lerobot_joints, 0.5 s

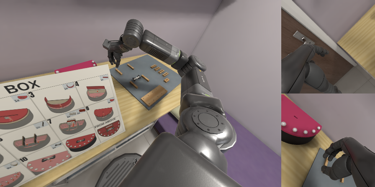R joints 84 69 -55 114 63 -80 43, 536 -332 132, 5 -1 -100, 100 -5 5, 18, tips 15 31 125, 24 64 126, 6 64 125, -10 41 63, -22 40 57. L joints 112 40 -54 47 79 -92 -21, 658 377 281, -1 0 -100, -89 45 1, 96, tips 15 13 123, 23 -104 125, 6 -106 126, -10 -40 66, -21 -39 59. Torso joints 163. Base. Head -47 43. Camera 146 -61 456, 35 -54 -77, -72 -68 14
{"right_j1.pos": 83.7, "right_j2.pos": 68.7, "right_j3.pos": -55.4, "right_j4.pos": 113.8, "right_j5.pos": 63.2, "right_j6.pos": -80.3, "right_j7.pos": 43.5, "right_grip.pos": 19, "right_thumb_x.pos": 14.9, "right_thumb_y.pos": 31.2, "right_thumb_z.pos": 124.6, "right_index_x.pos": 24.5, "right_index_y.pos": 64.2, "right_index_z.pos": 125.7, "right_middle_x.pos": 6.3, "right_middle_y.pos": 64.5, "right_middle_z.pos": 125.1, "right_ring_x.pos": -9.7, "right_ring_y.pos": 40.7, "right_ring_z.pos": 63.3, "right_little_x.pos": -21.7, "right_little_y.pos": 40.1, "right_little_z.pos": 57.3, "left_j1.pos": 111.6, "left_j2.pos": 40.2, "left_j3.pos": -54.4, "left_j4.pos": 46.7, "left_j5.pos": 79.4, "left_j6.pos": -92.0, "left_j7.pos": -21.1, "left_grip.pos": 100, "left_thumb_x.pos": 14.7, "left_thumb_y.pos": 12.6, "left_thumb_z.pos": 122.8, "left_index_x.pos": 23.3, "left_index_y.pos": -103.9, "left_index_z.pos": 124.9, "left_middle_x.pos": 6.2, "left_middle_y.pos": -106.2, "left_middle_z.pos": 125.6, "left_ring_x.pos": -9.8, "left_ring_y.pos": -39.9, "left_ring_z.pos": 65.7, "left_little_x.pos": -21.3, "left_little_y.pos": -39.3, "left_little_z.pos": 59.5, "t1.pos": 163.0, "forward.pos": 0.0, "left.pos": 0.0, "turn_left.pos": 0.0, "pan.pos": -47.3, "tilt.pos": 43.3}

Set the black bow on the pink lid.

{"right_j1.pos": 68.8, "right_j2.pos": 99.1, "right_j3.pos": -59.7, "right_j4.pos": 127.3, "right_j5.pos": 55.3, "right_j6.pos": -45.0, "right_j7.pos": 49.9, "right_grip.pos": 29, "right_thumb_x.pos": 14.8, "right_thumb_y.pos": 25.8, "right_thumb_z.pos": 124.3, "right_index_x.pos": 23.9, "right_index_y.pos": 68.7, "right_index_z.pos": 125.7, "right_middle_x.pos": 6.3, "right_middle_y.pos": 68.5, "right_middle_z.pos": 125.6, "right_ring_x.pos": -9.7, "right_ring_y.pos": 40.7, "right_ring_z.pos": 64.9, "right_little_x.pos": -20.8, "right_little_y.pos": 39.0, "right_little_z.pos": 59.5, "left_j1.pos": 111.6, "left_j2.pos": 40.1, "left_j3.pos": -54.4, "left_j4.pos": 46.4, "left_j5.pos": 79.3, "left_j6.pos": -91.9, "left_j7.pos": -21.3, "left_grip.pos": 100, "left_thumb_x.pos": 14.8, "left_thumb_y.pos": 12.6, "left_thumb_z.pos": 122.7, "left_index_x.pos": 23.3, "left_index_y.pos": -105.4, "left_index_z.pos": 125.0, "left_middle_x.pos": 6.1, "left_middle_y.pos": -106.4, "left_middle_z.pos": 125.6, "left_ring_x.pos": -9.9, "left_ring_y.pos": -39.9, "left_ring_z.pos": 65.7, "left_little_x.pos": -21.1, "left_little_y.pos": -39.3, "left_little_z.pos": 59.4, "t1.pos": 163.0, "forward.pos": 0.1, "left.pos": 0.0, "turn_left.pos": 0.0, "pan.pos": -47.3, "tilt.pos": 43.3}
